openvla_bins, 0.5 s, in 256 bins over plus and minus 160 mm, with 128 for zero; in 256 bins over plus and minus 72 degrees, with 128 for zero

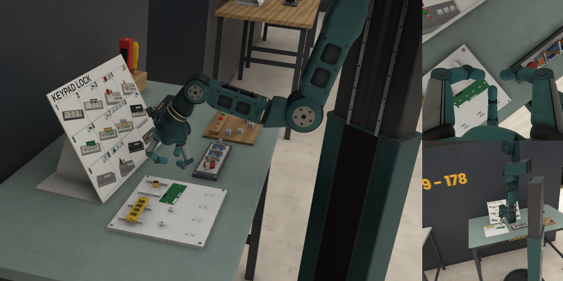R -101 57 1541, 0 76 65, 98 -14 16, 30, tips 0 -24 136, 20 12 136, -20 11 136. Base. Camera 744, 9 -91 -40

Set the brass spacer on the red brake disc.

101 151 108 125 131 130 52 128 128 128 128 128 128 128 128 128 128 128 128
